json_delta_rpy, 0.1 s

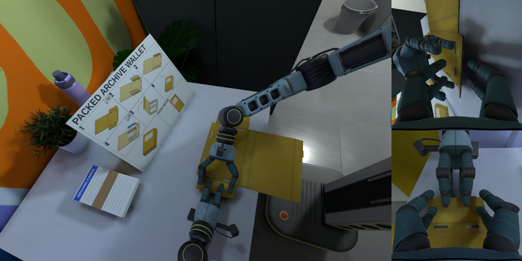R 498 165 51, 1 88 -47, 100 -1 0, 80, tips 19 -48 131, 19 48 131, -19 49 131, -19 -48 131. L 497 188 35, -1 -83 -57, 0 57 -83, 36, tips 18 26 131, 19 -26 131, -19 -26 131, -19 26 131. Base. Camera 451 286 644, 25 -43 -87, -95 -29 -13

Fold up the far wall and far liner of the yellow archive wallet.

{"right": {"position": {"x": 0.0, "y": 0.3, "z": -0.7}}}
